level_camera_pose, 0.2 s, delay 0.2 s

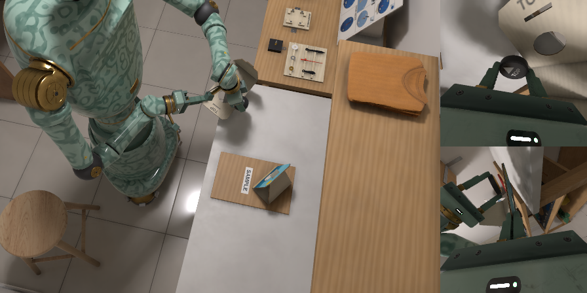R -38 1175 701, 92 22 32, -27 95 13, 2. L 98 1161 683, 32 94 5, -16 0 99, 55. Base. Camera 2029, 2 92 40, 100 -2 0
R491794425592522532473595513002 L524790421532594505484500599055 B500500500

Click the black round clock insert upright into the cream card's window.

R496800421597508525491599505003 L520789419533594495513501599045
